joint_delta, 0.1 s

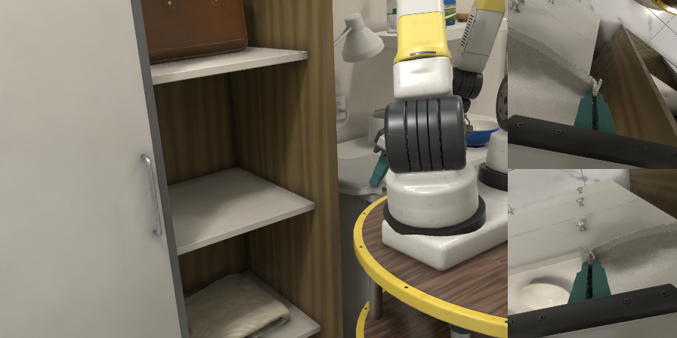R joints 37 25 11 142 7 -13 -35, 473 -308 843, 41 -2 -91, 4 100 0, 5. L joints -51 42 -6 124 -69 26 130, 471 -109 844, 39 14 -91, -34 94 0, 4. Camera -485 808 1340, 82 -47 -32, -52 -85 -8

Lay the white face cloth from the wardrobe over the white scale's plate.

R499500499500501500500499 L502499500500501500498499
